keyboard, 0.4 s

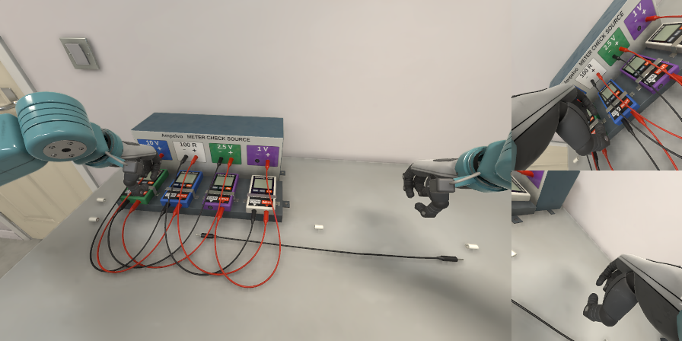R 333 309 283, 9 100 -1, 12 0 99, 10, tips 18 29 106, 18 65 108, 6 44 74. L -248 309 341, -9 100 1, -10 0 -99, 10, tips 17 -29 107, 18 -65 108, 6 -44 74. Base. Head 6 38. Camera 422, 0 61 79, 100 0 0

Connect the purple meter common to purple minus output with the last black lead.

R> x1 L> x1 B -34 -102 0.0
